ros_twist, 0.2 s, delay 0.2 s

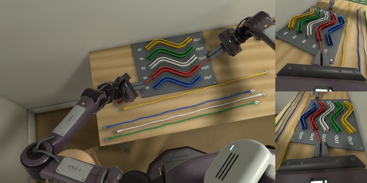R 591 -191 28, -16 72 -67, 98 22 0, 4. L 505 160 30, 28 -69 -66, -93 -37 0, 4. Base. Camera 110 169 1112, 32 1 -95, -16 -98 -6

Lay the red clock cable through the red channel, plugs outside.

right_twist: {linear: {x: -0.025, y: 0.047, z: -0.002}, angular: {x: 0.00, y: 0.00, z: 0.00}}
right_gripper: {position: 0.000}
left_twist: {linear: {x: -0.028, y: 0.040, z: 0.001}, angular: {x: 0.00, y: 0.00, z: 0.00}}
left_gripper: {position: 0.000}
cmd_vel: {linear: {x: 0.000, y: 0.000}, angular: {z: 0.00}}
